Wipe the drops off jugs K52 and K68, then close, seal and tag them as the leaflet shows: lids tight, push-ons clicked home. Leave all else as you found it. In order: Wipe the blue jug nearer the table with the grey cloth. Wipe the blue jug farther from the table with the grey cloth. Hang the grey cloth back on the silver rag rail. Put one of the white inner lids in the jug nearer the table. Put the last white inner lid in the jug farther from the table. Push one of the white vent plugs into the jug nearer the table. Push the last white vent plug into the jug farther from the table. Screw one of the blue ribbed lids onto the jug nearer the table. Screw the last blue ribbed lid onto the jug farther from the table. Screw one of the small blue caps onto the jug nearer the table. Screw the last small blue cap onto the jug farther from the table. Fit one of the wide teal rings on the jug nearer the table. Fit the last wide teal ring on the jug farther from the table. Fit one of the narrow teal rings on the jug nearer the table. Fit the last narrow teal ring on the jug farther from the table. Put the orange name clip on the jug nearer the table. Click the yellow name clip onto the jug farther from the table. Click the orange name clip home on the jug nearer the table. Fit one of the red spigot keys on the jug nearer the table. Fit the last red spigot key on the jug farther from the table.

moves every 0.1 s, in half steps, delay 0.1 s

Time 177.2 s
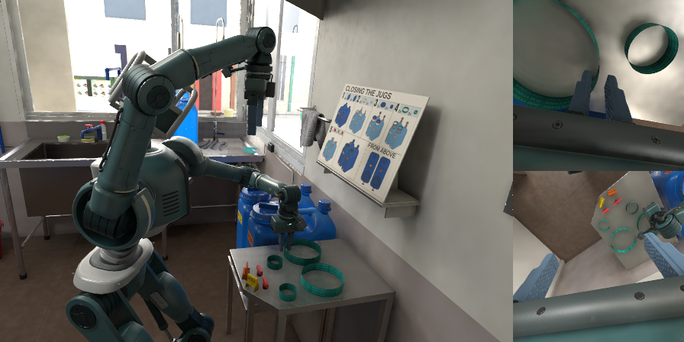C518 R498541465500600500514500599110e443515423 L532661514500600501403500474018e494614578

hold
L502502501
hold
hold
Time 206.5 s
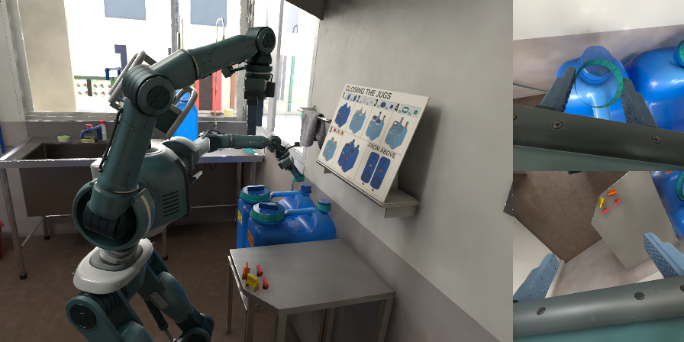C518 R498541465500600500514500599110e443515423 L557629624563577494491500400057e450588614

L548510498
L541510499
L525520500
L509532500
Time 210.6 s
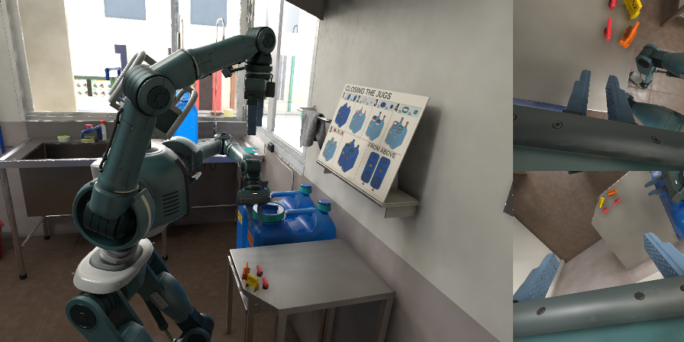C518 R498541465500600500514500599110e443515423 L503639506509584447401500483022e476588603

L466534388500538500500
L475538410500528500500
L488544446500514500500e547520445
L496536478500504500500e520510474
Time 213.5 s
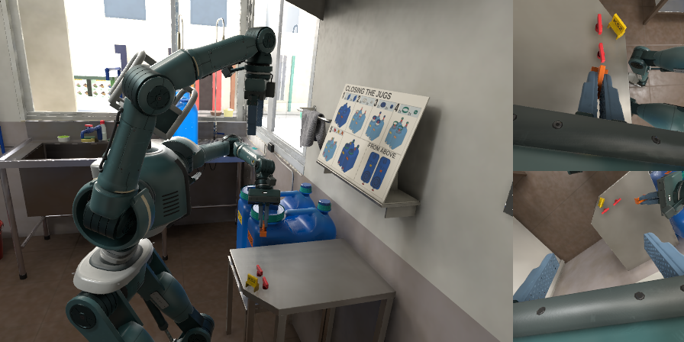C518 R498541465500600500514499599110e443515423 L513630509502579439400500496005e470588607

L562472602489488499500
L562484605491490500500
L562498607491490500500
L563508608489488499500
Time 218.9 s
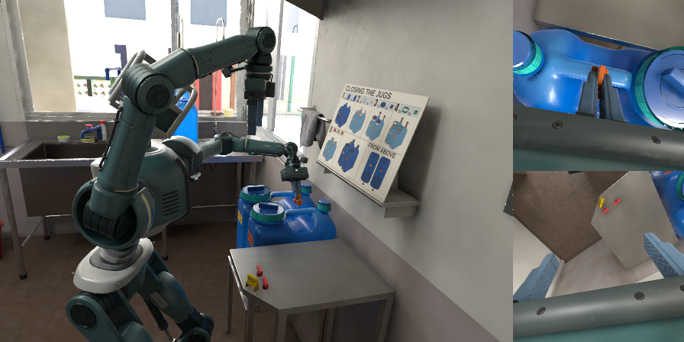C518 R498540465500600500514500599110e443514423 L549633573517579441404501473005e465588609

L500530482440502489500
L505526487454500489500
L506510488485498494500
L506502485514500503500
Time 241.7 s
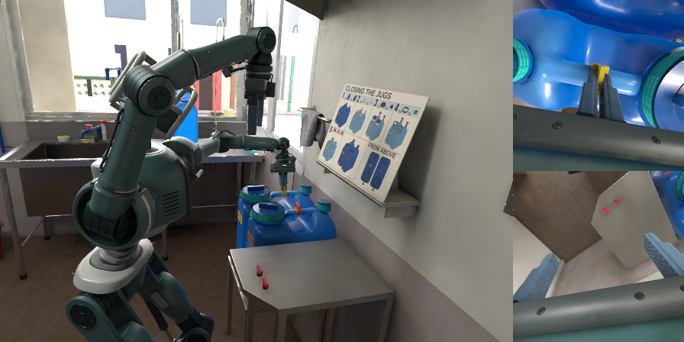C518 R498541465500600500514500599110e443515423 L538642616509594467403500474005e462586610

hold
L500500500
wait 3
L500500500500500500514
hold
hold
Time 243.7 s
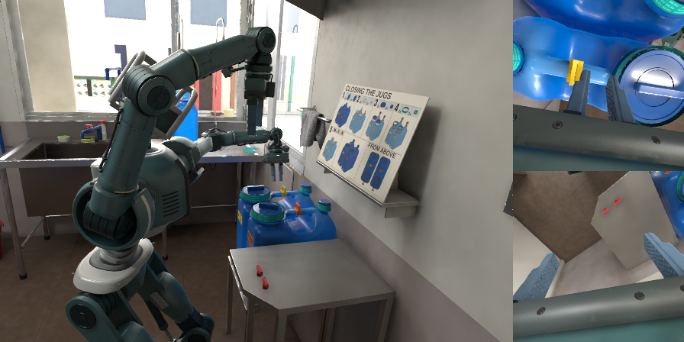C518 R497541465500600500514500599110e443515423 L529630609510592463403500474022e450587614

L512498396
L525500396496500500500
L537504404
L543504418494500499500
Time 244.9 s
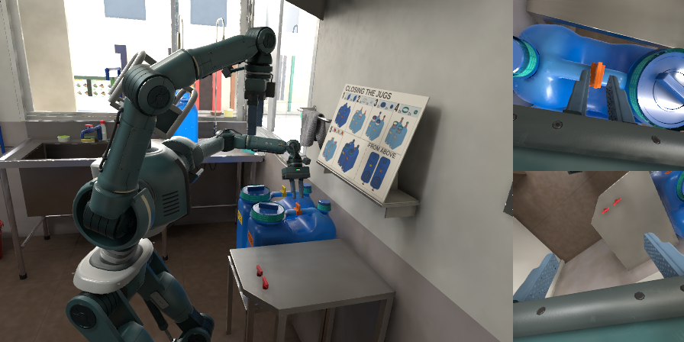C518 R498541465500600500514500599110e443515423 L548632570512587453403500474022e468584608

hold
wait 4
L500518496
L500536491
L501542489
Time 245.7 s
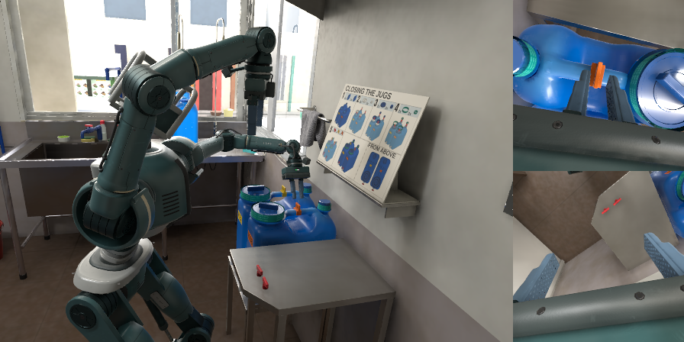C518 R498541465500600500514500599110e443515423 L548635569513587453403500474022e468585608

L501536489
L502524492
L500514496500502500478
hold
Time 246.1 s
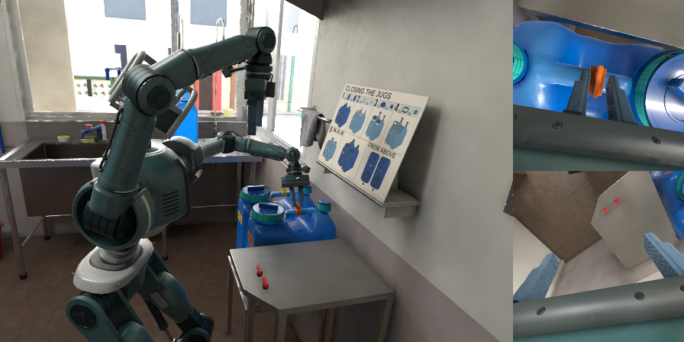C518 R498541465500600500514500599110e443515423 L549641567512587453403500474022e469586607

L500502500
L500502500
hold
hold
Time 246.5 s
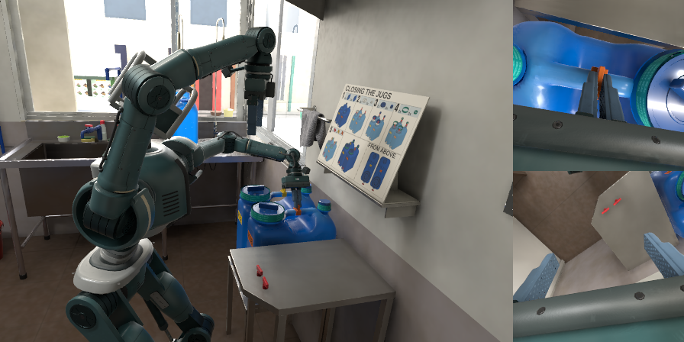C518 R498541465500600500514500599110e443515423 L549642567512587453403500475005e469586607

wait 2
L504500500
L508498502
L511498501502500501500
L510498503
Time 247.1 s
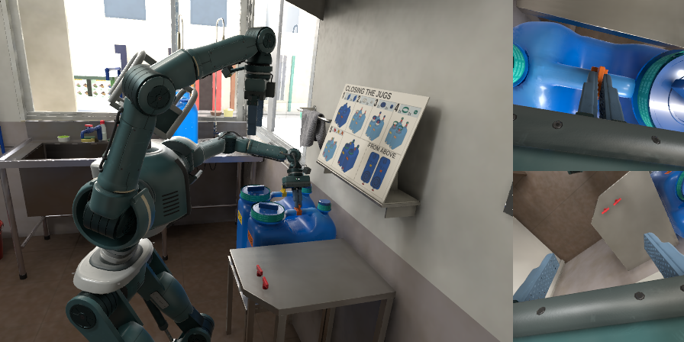C518 R498541465500600500514500599110e443515423 L550641567512588453403500475005e470586606

L504506505503500499500
L497518505
L493524505
L490532506
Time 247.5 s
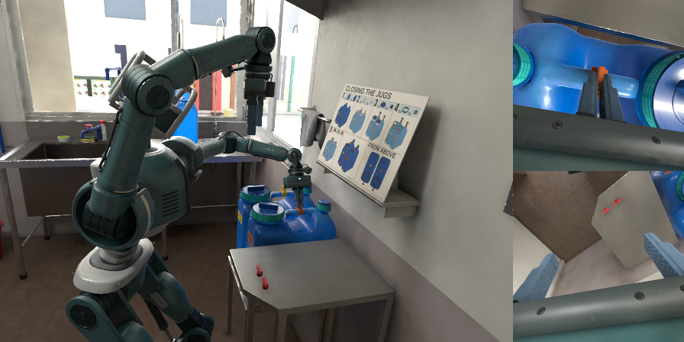C518 R497540465501600500514499599110e443515423 L551641568514587453403502474005e470586606

L489532508
L490530506
L493522505
L495514502
L498506499
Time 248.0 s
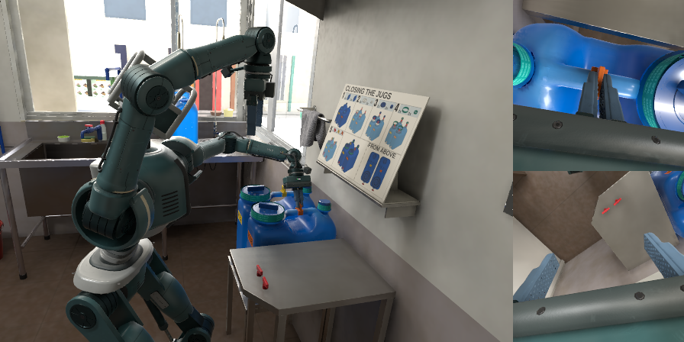C518 R497541465500600501514499599110e443515423 L551641568514587453403502475005e470586606

L501500498
L501498498503500504500
hold
hold
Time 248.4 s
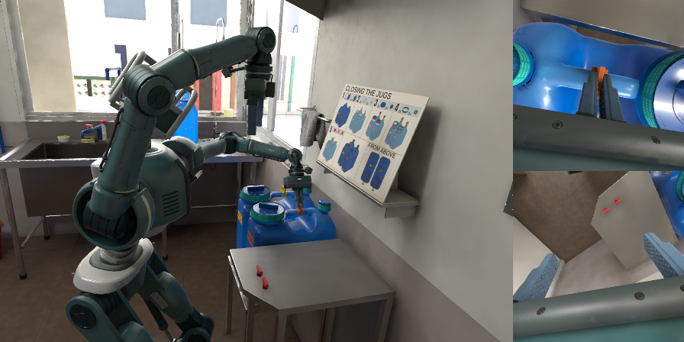C518 R498541465500600500514500599110e443515423 L551641568512588453403500475005e471586606

L501498498502500501514
hold
hold
hold
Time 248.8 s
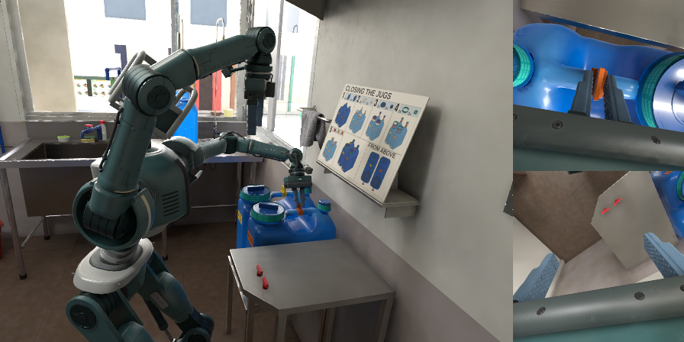C518 R498541465500600500514500599110e443515423 L551641567512588454403500475019e471586606

L498498504
L494484520
L490468536
L489460542
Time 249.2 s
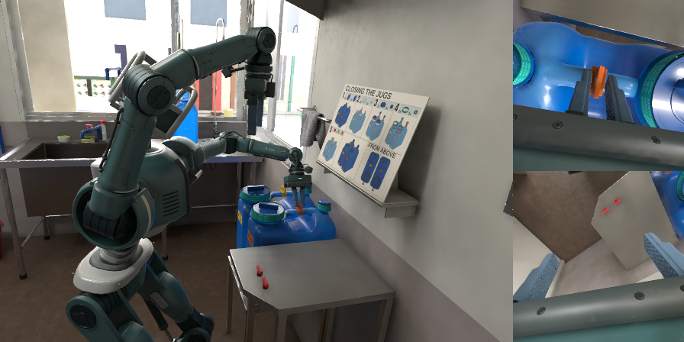C518 R498541465500600500514500599110e443515423 L550639570512588454403500475019e470585607

L486460536
L467464516
L449470498
L461482493
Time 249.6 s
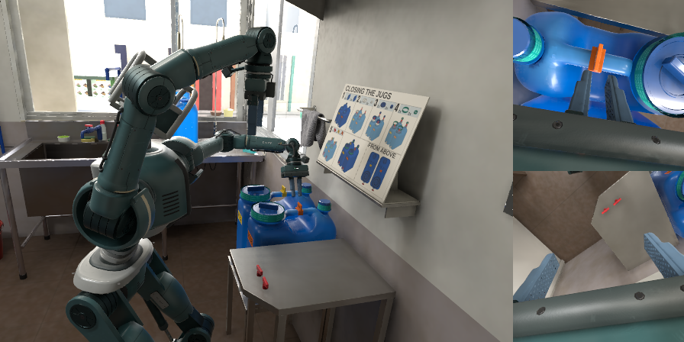C518 R498541465500600500514500599110e443515423 L545631575512588454403500475019e463585610

hold
L498500499
hold
hold
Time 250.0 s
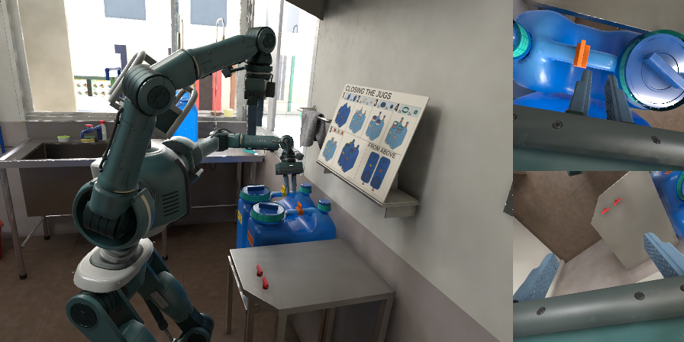C518 R498541465500600500514500599110e443515423 L541629575512588454403500475019e461585611

hold
B495498505
B485493514
B473487525
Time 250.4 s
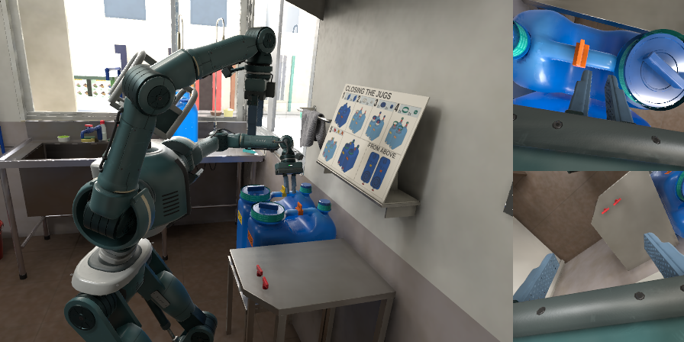C518 R497541466500600500513500599110e441515423 L539630575512588454404499474019e456585611

B463481535
B455476543
B449473549
B445471554
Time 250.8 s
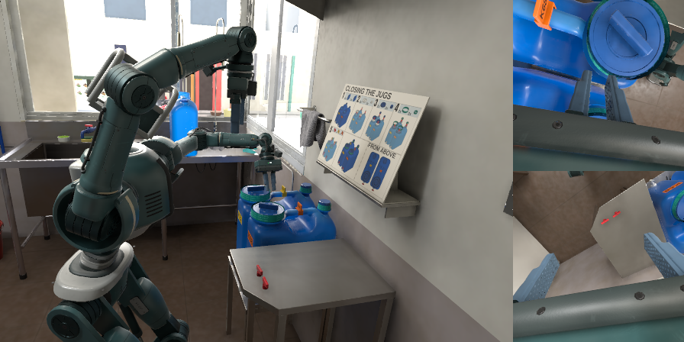C518 R481541469500600500502500600110e429515420 L511629583517588456407499463019e421585608

B443469556
B443469555
B446471552
B452475547
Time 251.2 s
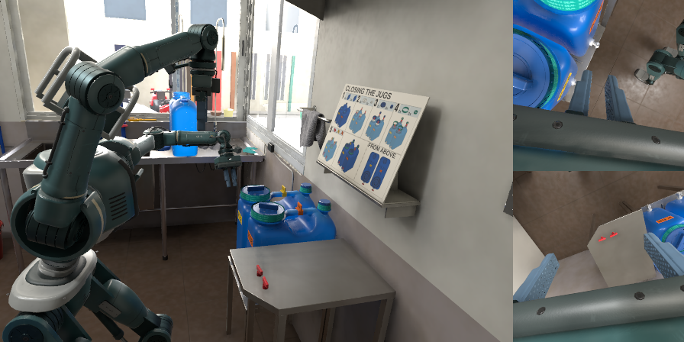C518 R456540470500600500486500599110e414515413 L467629587524588459414500449019e375585598

B459479540
B467483531
B478489521
B489495511
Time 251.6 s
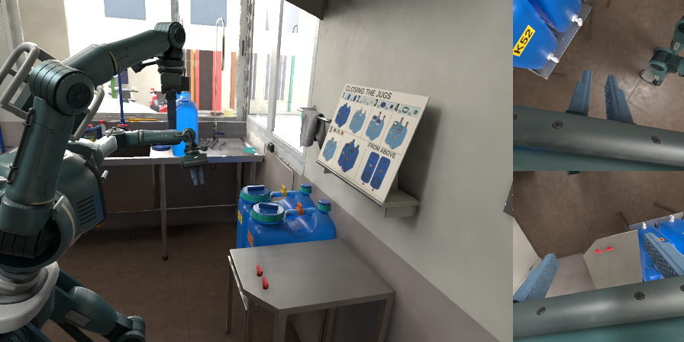C518 R440540468500600500475500597110e405515408 L438629586529588462420500439019e349585588

hold
hold
hold
hold
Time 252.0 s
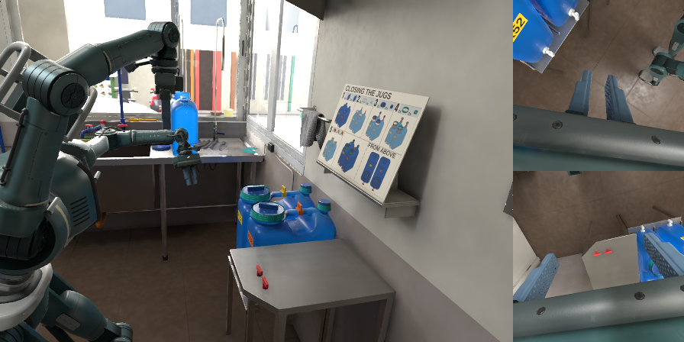C518 R439541468500600500474500597110e405515408 L436629586529588462421500439019e348585588

L500500500
hold
hold
hold
R500504500 L500504500
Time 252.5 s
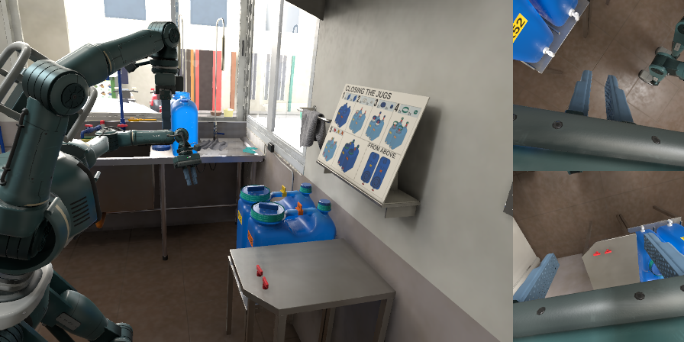C518 R439541468500600501474500597110e405515408 L436629586529588462421500439019e347585588

R500516500e500516500 L500516500e500516500
R500532500e500534500 L500532500e500534500
R500546500e500544500 L500546500e500544500
R500554500e500544496 L500554500e500544500
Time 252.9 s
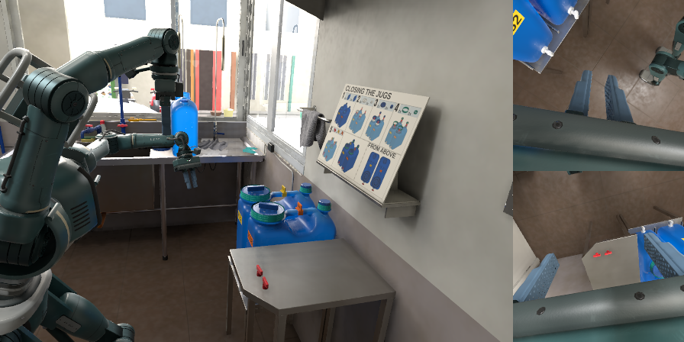C518 R439547468500600500474500597110e405520408 L435636586529588462421500439019e347591588

R500552500e500544496 L500552500e500546500
R500544500e501542498 L500544500e500544500
R500540500e500540500 L500540500e500542500
R500538500e500540500 L500538500e500540500
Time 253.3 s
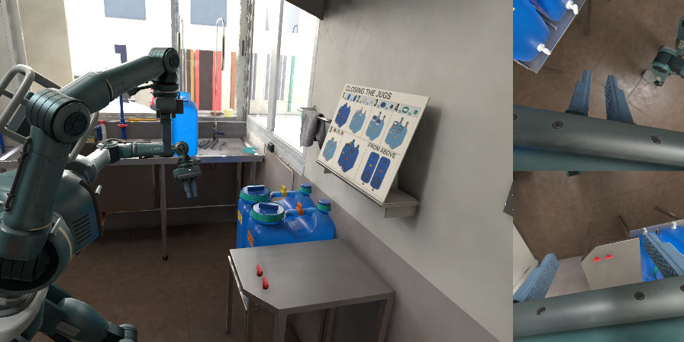C518 R438557468500600500474500597110e405529407 L436646586529588462421500439019e347600588

R500540500e500540500 L500542500e500540500
R500540500e500540500 L500542500e500540500
R500538500e500540500 L500538500e500540500
R500538500e500540500 L500536500e500540500
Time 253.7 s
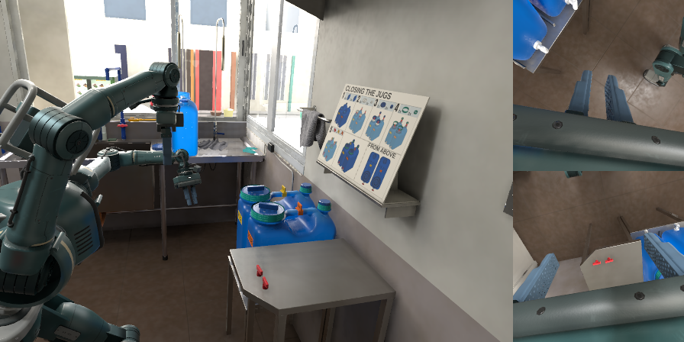C518 R439566468500600501474500597110e405538407 L436655586529588462421500439019e347609588

R500532500e500540504 L500532500e500538500
R500520500e499534506 L500520500e500530500
hold
R500502500 L500500500
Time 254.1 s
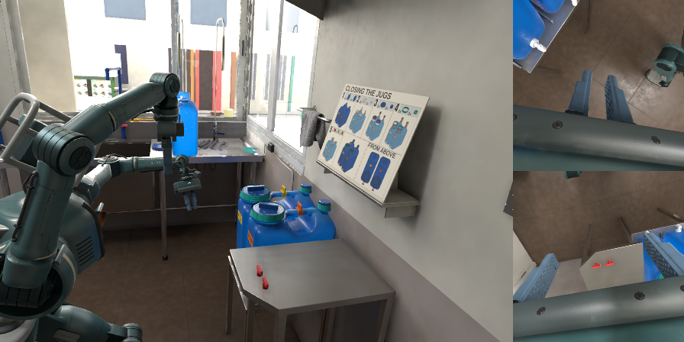C518 R438570468500600501474500597110e405545408 L435659586529588462421500438019e347615588

hold
hold
hold
L515498476498492499535
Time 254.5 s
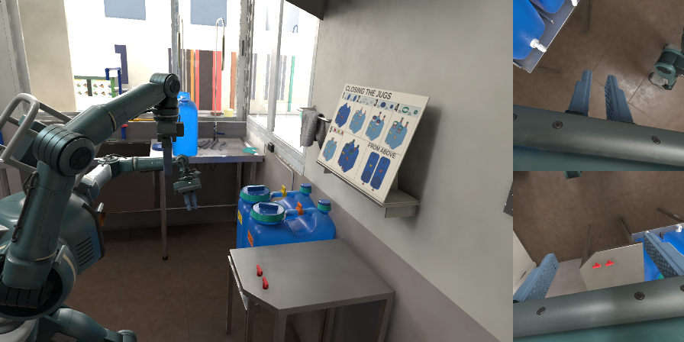C518 R439570468500600500474500597110e405544408 L436659586529588462421500439019e347615588

L534496448498482499500
L552492421497474496500
L563490406498468495500
L566490399498466495500
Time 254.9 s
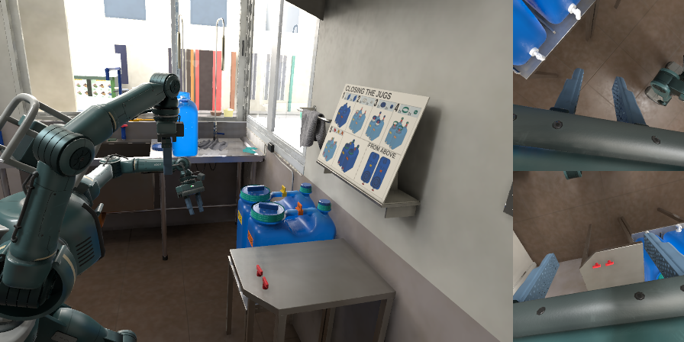C518 R439570468500600500474500597110e405544408 L445658571537587467433500426047e351614588

L568488396496464495500
L568488396496464495500e562484494
L567490397497464494500e572474488
L569490398497464494500
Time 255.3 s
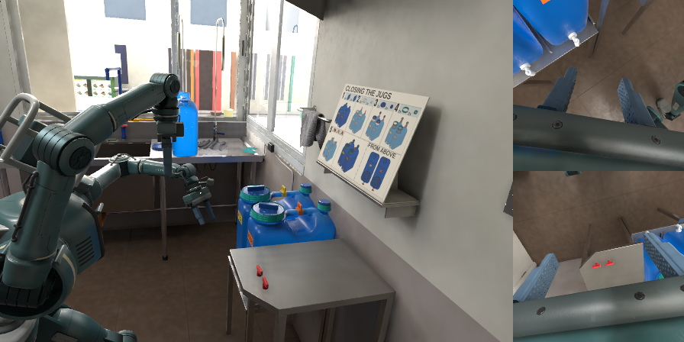C518 R439570468500600500474500597110e405544408 L460655549547585476454500411054e363611586

L569488398497464494500
L567488397497464492500
L565488398499464493500
L565488398498464495500
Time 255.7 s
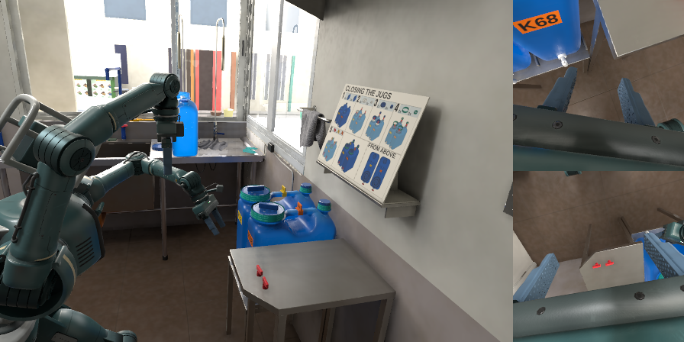C518 R438570468500600500474500597110e405545408 L474653527555583489479500402054e384606579

L566488399498464495500e610472424
L566490399499462493500e605474411
L566488399499462493500e598478400
L565490398499464493500e591486387
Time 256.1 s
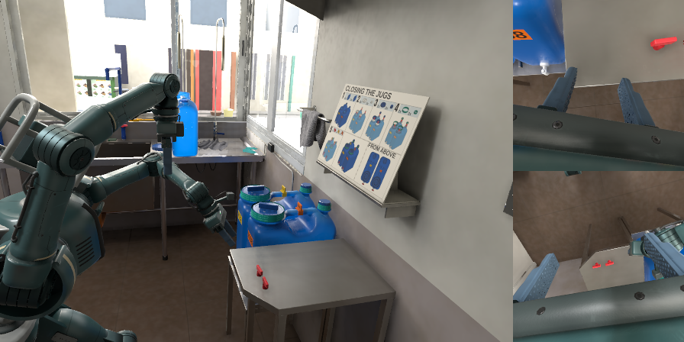C518 R439570468500600500474500597110e405545408 L489651505559580504506500400054e407600560

L564488400499466493500e579488379
L561494405501466494500e569500372
L554500418501470494500e554508379
L539520451502482496500
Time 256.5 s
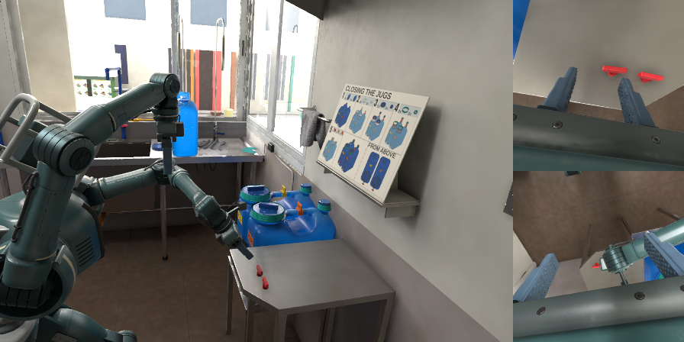C518 R439570468500600500474500597110e405544408 L502649485560578519530500405054e422600533

L526534484501492498500
L512528502
R500500500
hold
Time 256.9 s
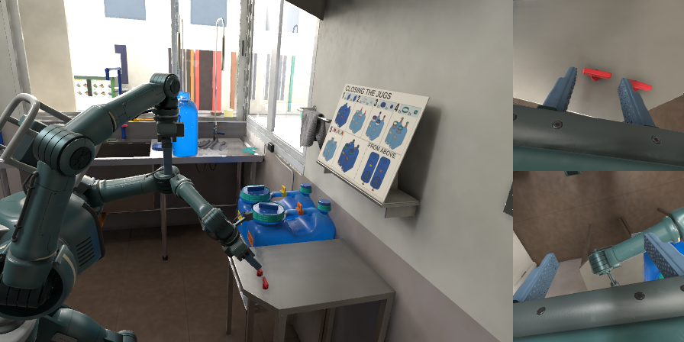C518 R439570468500600500474500597110e405544408 L505654483560577521533500406054e424603528

hold
hold
hold
L510522503499498502500
L518542505499496502500
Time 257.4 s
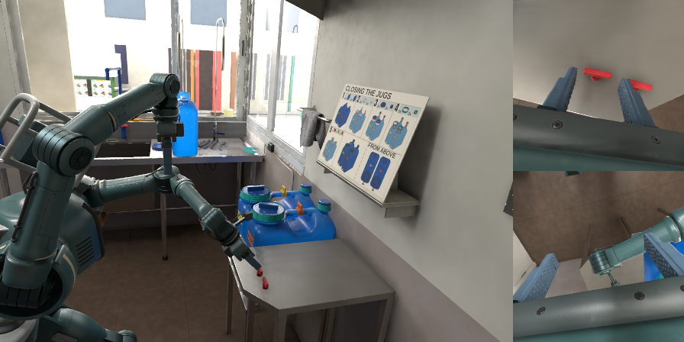C518 R438570468500600501474500597110e405544408 L506656484559578521534500406054e425604528

L522550505500494500500
L519542503
L512528504500498500500
L506514501500498500476
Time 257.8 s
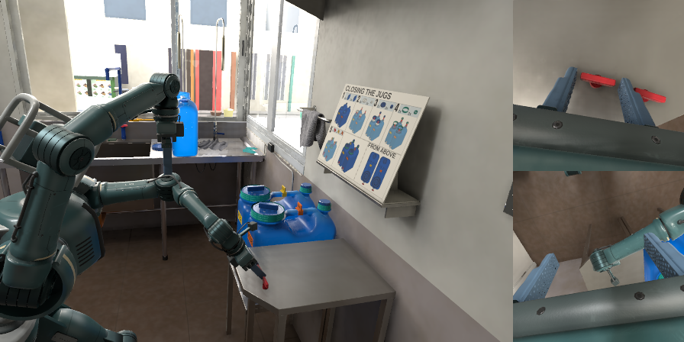C518 R439570468500600501474500597110e405544408 L509665485558578523537500407054e426609525

hold
L500502500
hold
hold
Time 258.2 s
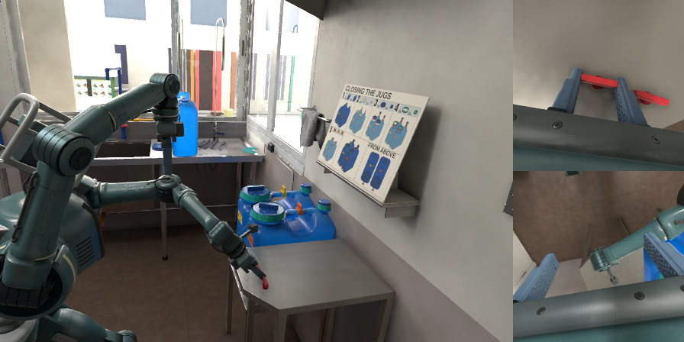C518 R439570468500600501474500597110e405544408 L510665484558578524537500407041e426610524

hold
hold
L501502503
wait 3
L500472500
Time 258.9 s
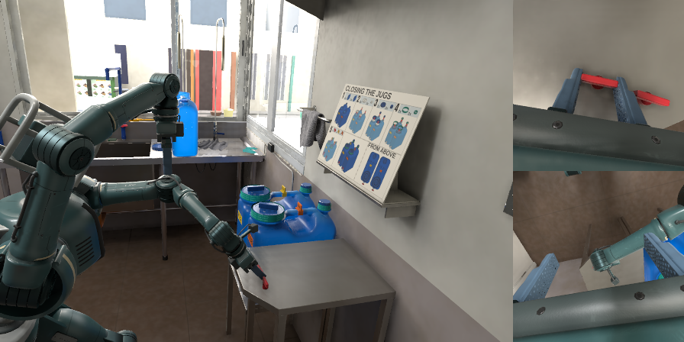C518 R438570468500600501474500597110e405544408 L510665485558578523537500407041e426610525

L500442504
L493426521498502499500
L485432546
L476452580500504500500
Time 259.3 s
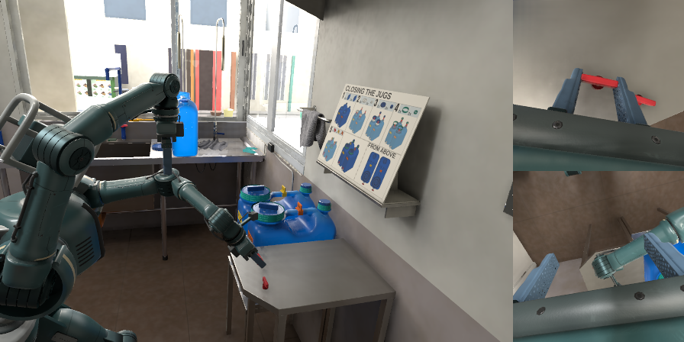C518 R439570468500600501474499597110e405544408 L508652490559578523537499407041e424603531

L466476604502506501500
L460492619500506500500e445486609
L461496622499506502500
L462496620499506502500
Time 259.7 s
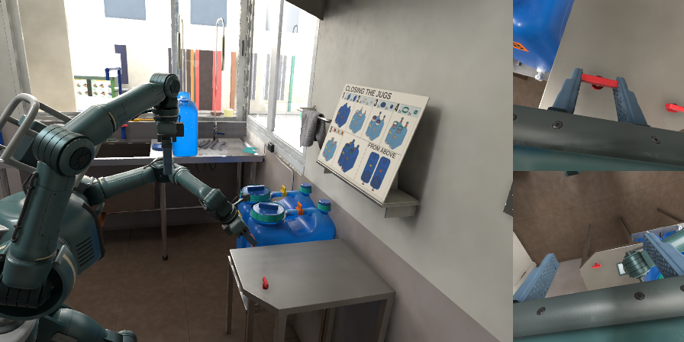C518 R439570468500600501474499597110e405544408 L500648514560577520532499405041e412600553

L461500617502506501500
L463512609500506500500
L467528598500506500500
L474550579
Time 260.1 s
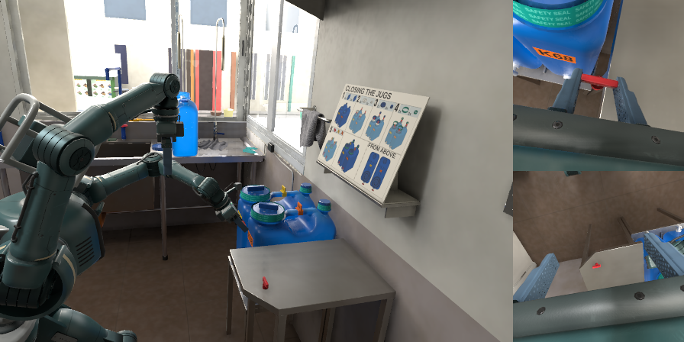C518 R438570468500600501474499597110e405544408 L493651537561577517528499404041e398603570

L481570558502502501500e466526530
L489594539e484536517
L492612523e495546509
L494624515e506552501
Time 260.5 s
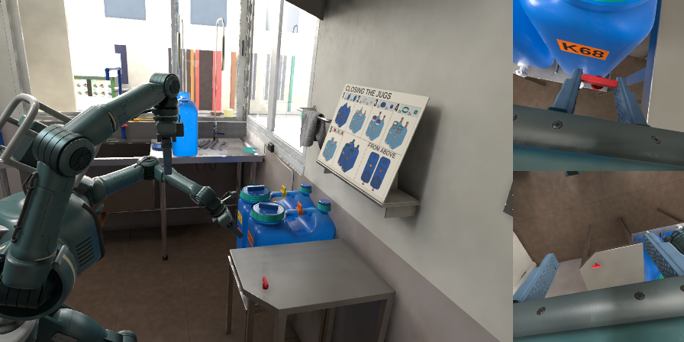C518 R439570468500600501474500597110e405545408 L490670546561578517527500404041e393611574

L496624512498502499500e506556497
L494626511e511558492
L494626511
L495622509
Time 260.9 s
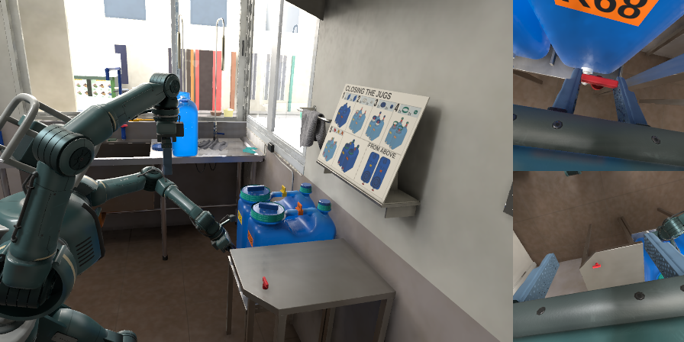C518 R439570468500600501474500597110e405544408 L489697549561578516526500404041e395624573

L495616509
L496592507e512550481
L497566505500502500500e510532485
L499532502
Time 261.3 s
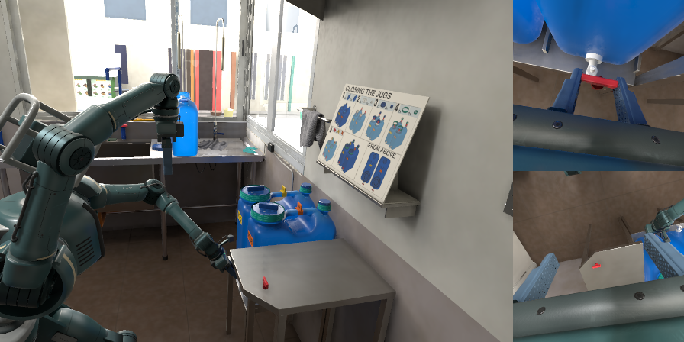C518 R439570468500600501474500597110e405544408 L488717550561578516526500403041e397634569

L499512502
hold
hold
L500498500
hold
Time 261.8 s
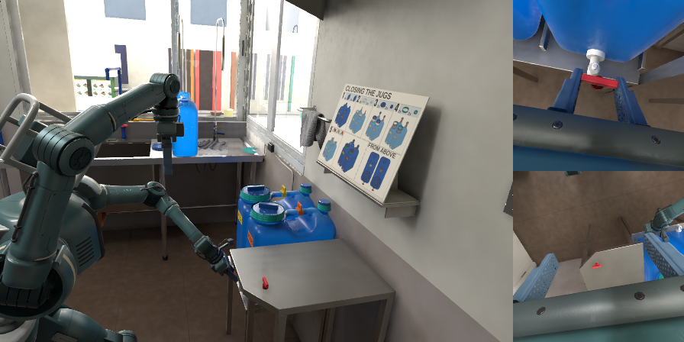C518 R439570468500600501474500597110e405544408 L488718551561578516525500403041e397635569

L500498500
L501496498
hold
hold
